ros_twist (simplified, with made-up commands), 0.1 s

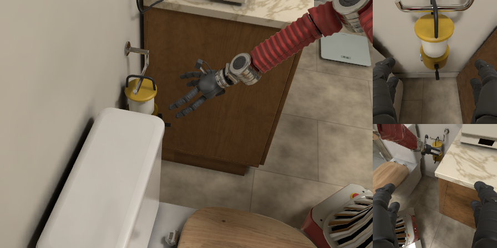R 512 -97 973, 25 77 -58, 94 -33 -3, 126, tips 18 -74 147, 18 74 147, -18 74 147, -18 -74 147. L 666 468 674, 55 53 -64, 68 -73 -2, 126, tips 18 74 147, 18 -74 146, -18 -74 146, -18 74 146. Camera -103 1032 1609, 53 -41 -75, -55 -83 6

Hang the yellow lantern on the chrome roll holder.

right_twist: {linear: {x: 0.000, y: 0.000, z: 0.000}, angular: {x: 0.00, y: 0.00, z: 0.00}}
right_gripper: {position: 0.126}
right_thumb: {thumb_x: 0.000, thumb_y: 0.000, thumb_z: 0.000}
right_index: {index_x: 0.000, index_y: 0.000, index_z: 0.000}
right_middle: {middle_x: 0.000, middle_y: 0.000, middle_z: 0.000}
right_ring: {ring_x: 0.000, ring_y: 0.000, ring_z: 0.000}
left_twist: {linear: {x: 0.000, y: -0.009, z: 0.008}, angular: {x: 0.00, y: 0.00, z: 0.00}}
left_gripper: {position: 0.126}
left_thumb: {thumb_x: 0.000, thumb_y: 0.000, thumb_z: 0.000}
left_index: {index_x: 0.000, index_y: 0.000, index_z: 0.000}
left_middle: {middle_x: 0.000, middle_y: 0.000, middle_z: 0.000}
left_ring: {ring_x: 0.000, ring_y: 0.000, ring_z: 0.000}
